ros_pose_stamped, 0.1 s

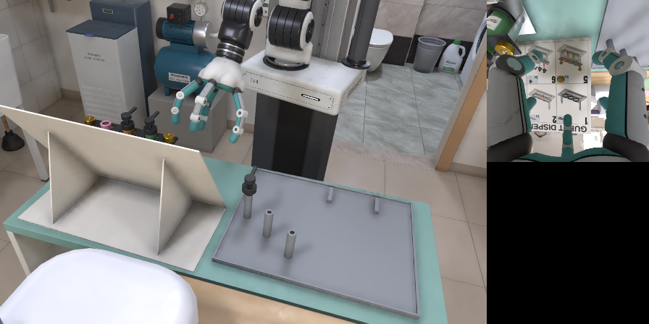R 543 40 191, 55 3 -83, 60 68 42, 126, tips 0 -72 147, 67 -21 147, 42 57 147, -41 57 147, -67 -21 147. Base. Camera 1134 447 634, -71 -38 -60, -50 86 5
pose: {position: {x: 0.5429, y: 0.0397, z: 0.1914}, orientation: {x: 0.378, y: 0.880, z: 0.129, w: 0.258}}
gripper: {position: 0.1258}
thumb: {thumb_x: 0.0000, thumb_y: -0.0724, thumb_z: 0.1469}
index: {index_x: 0.0669, index_y: -0.0215, index_z: 0.1468}
middle: {middle_x: 0.0415, middle_y: 0.0566, middle_z: 0.1468}
ring: {ring_x: -0.0414, ring_y: 0.0566, ring_z: 0.1469}
little: {little_x: -0.0666, little_y: -0.0214, little_z: 0.1469}
base: {forward: 0.0000, left: 0.0000, turn_left: 0.000}

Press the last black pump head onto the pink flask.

pose: {position: {x: 0.5384, y: 0.1056, z: 0.1767}, orientation: {x: 0.368, y: 0.885, z: 0.162, w: 0.236}}
gripper: {position: 0.1261}
thumb: {thumb_x: 0.0000, thumb_y: -0.0719, thumb_z: 0.1469}
index: {index_x: 0.0680, index_y: -0.0219, index_z: 0.1467}
middle: {middle_x: 0.0420, middle_y: 0.0570, middle_z: 0.1468}
ring: {ring_x: -0.0419, ring_y: 0.0571, ring_z: 0.1469}
little: {little_x: -0.0672, little_y: -0.0217, little_z: 0.1468}
